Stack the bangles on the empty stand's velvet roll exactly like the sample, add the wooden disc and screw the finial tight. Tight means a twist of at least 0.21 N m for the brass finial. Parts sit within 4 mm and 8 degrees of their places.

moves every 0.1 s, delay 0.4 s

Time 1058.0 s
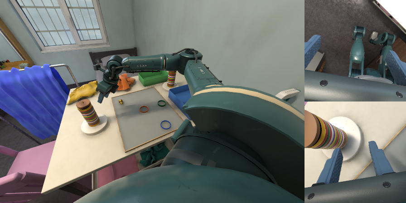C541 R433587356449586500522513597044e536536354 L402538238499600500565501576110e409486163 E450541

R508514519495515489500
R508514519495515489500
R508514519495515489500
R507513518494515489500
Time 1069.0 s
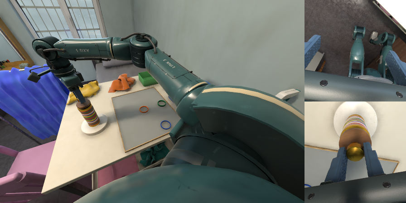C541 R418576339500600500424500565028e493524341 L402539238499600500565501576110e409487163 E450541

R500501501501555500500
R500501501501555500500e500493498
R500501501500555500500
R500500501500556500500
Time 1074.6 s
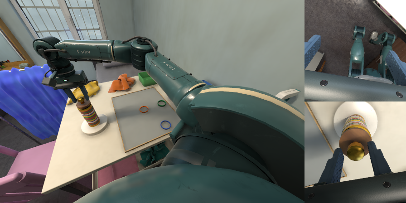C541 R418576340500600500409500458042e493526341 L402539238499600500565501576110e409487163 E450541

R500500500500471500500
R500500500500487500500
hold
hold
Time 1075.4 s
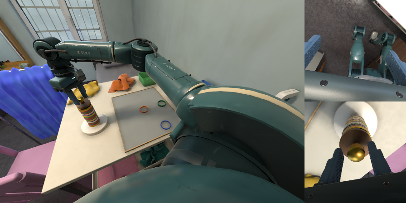C541 R418576340500600500481500402042e493528342 L402539238499600500565501576110e409487163 E450541

hold
hold
hold
hold
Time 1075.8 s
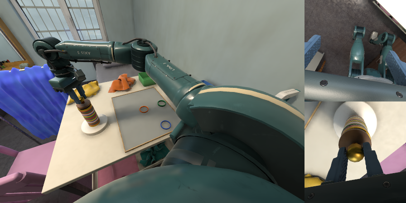C541 R418576339500600500482500402027e493528342 L402539238499600500565501576110e409487163 E450541

R500500501500508500500
R500500501500521500500
R500500501500535500500
R500500501500547500500
R500500501500555500500
R500500501500557500500e500494499
R500500501500557500500
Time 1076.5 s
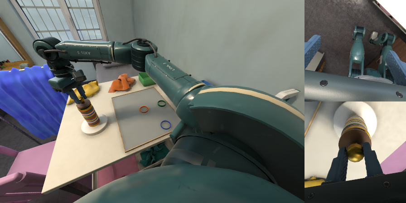C541 R418576339500600500474500404027e493528342 L402539238499600500565501576110e409487163 E450541

R500500501500557500500
R500500501500557500500
R500500501500557500500
R501500501500558499500
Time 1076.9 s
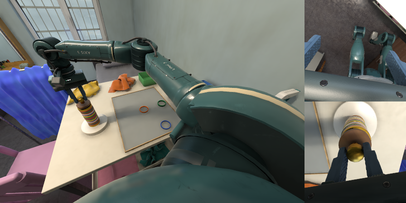C541 R418576339500600500413500451027e493526341 L402539238499600500565501576110e409487163 E450541

R501500501500557499500
R501500501500557499500e500493498
R501500501500557499500
R501500501500557499500
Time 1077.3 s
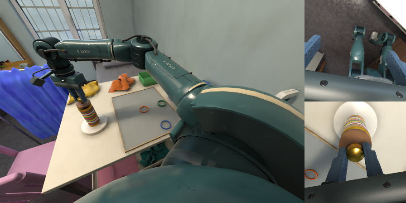C541 R418576339500600500405500530027e493525341 L402539238499600500565501576110e409486163 E450541

R501500501500558499500
R501500501500557500500
R501500501500557500500
R501500501500557500500
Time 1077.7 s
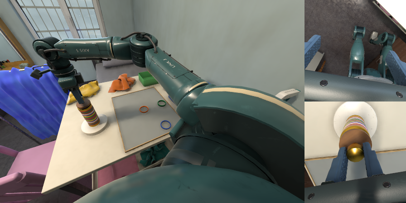C541 R418576339500600500457500590027e493523341 L402539238499600500565501576110e409486163 E450541

R501500501500557500500e501492498
R501500501500557500500
R501500500500557500500
R501500500500557500500
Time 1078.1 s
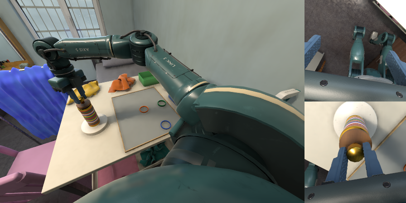C541 R418576339500600500538500593027e493521340 L402539238499600500565501576110e409486163 E450541

R500500500500557500500
R500499500500557500500
R500499500500556500500
R500499500500556500500
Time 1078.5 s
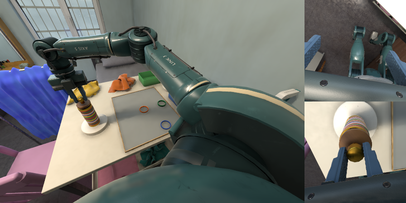C541 R418576340500600500590500544027e493519339 L402539238499600500565501576110e409487163 E450541

R500499500500557500500e500491496
R500499500500551500500
R500499500500542500500
R500499501500529500500
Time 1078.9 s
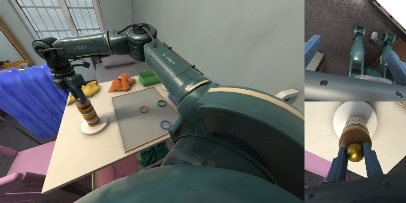C541 R418576339500600500589500455027e493517338 L402539238499600500565501576110e409487163 E450541

R500499501500514500500
hold
hold
R500499500500500500515
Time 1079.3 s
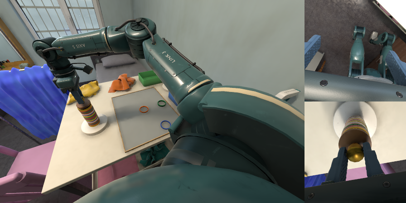C541 R418577339500600500536500407027e492514337 L402539238499600500565501576110e409487163 E450541

hold
R500500500
hold
R500500500500497500500
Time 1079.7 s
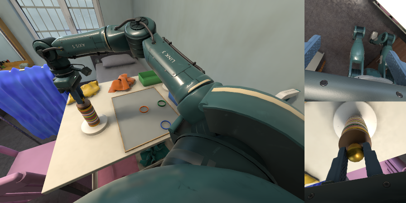C541 R418577340500600500524500403027e492514337 L402539238499600500565501576110e409487163 E450541

R500500500500486500500
R500500500500472500500
R500501500500458500500
R500501500500449500500
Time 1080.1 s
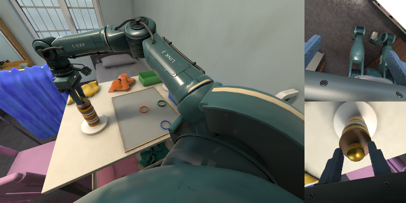C541 R418576340500600500524500403042e492514337 L402539238499600500565501576110e409487163 E450541

R500500500500445500500
R500500500500444500500
R500500500500444500500
R500500500500443500500
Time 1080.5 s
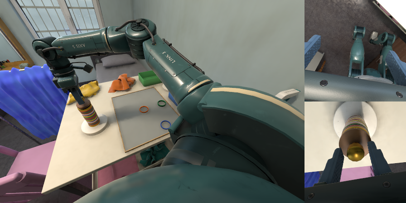C541 R418576340500600500550500413042e493515338 L402539238499600500565501576110e409487163 E450541

R500500500500444500500e501503501
R500501500500444500500
R500500500500444500500
R500500500500444500500
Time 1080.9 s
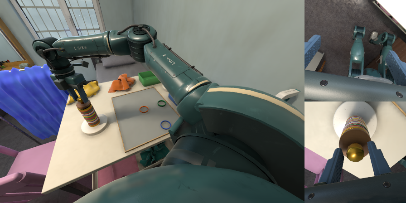C541 R418576340500600500599500486042e493518339 L402539238499600500565501576110e409487163 E450541

R500500500500443500500
R500500500500443500500
R500500501500444500500
R501500500500444500500
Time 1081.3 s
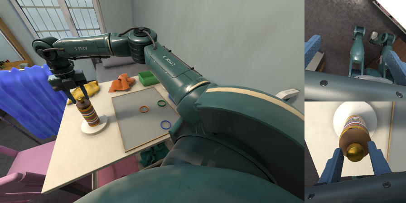C541 R418576340500600500578500563042e493520340 L402539238499600500565501576110e409486163 E450541

R501500500500444500500
R500500500500444500500e499500500
R499500500500444500500
R499500500500443500500
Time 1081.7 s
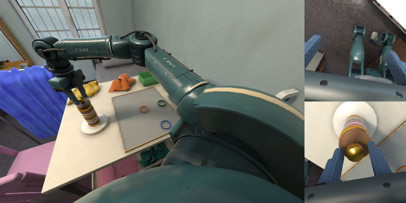C541 R418576340500600500517500599042e493522340 L402539238499600500565501576110e409486163 E450541

R500500500500443500500
R500500500500444500500
R501500499500444499500
R500500500500443499500
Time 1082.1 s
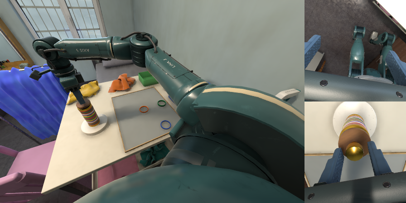C541 R418576340500600500432500573042e493523341 L402539238499600500565501576110e409486163 E450541

R500500500500443500500
R500500500500444500500
R500500500500444500500
R500500500500446500500
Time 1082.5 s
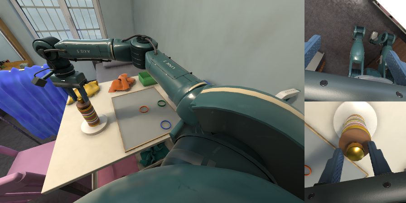C541 R418576340500600500400500500042e493525341 L402539238499600500565501576110e409486163 E450541

R500501500500453500500
R500500500500463500500
R500500500500479499500
R500500500
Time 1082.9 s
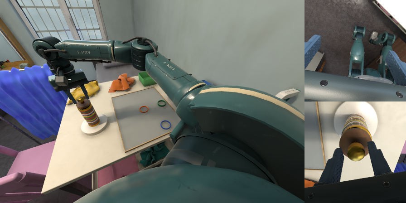C541 R418576340500600500432500426042e493527341 L402539238499600500565501576110e409486163 E450541

R500500500500499500500
R500500500500500500475
hold
R500501500
